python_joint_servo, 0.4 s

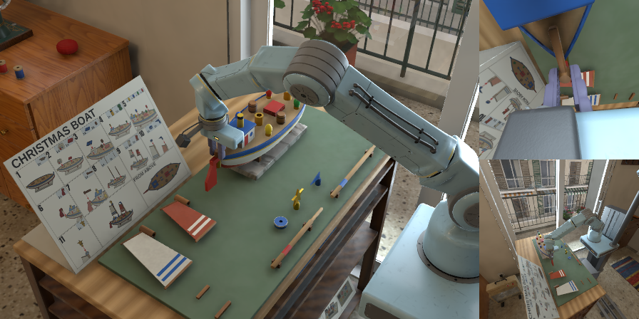R joints -25 51 -31 82 10 63 62, 658 68 142, 1 -3 -100, -100 3 -1, 15. Torso joints 574. Base. Camera -31 942 1054, 44 -62 -65, -82 -57 0
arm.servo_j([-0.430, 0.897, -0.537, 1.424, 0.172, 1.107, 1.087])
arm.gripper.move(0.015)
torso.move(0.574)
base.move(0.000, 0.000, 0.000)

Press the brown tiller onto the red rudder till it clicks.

arm.servo_j([-0.428, 0.901, -0.537, 1.411, 0.167, 1.118, 1.087])
arm.gripper.move(0.030)
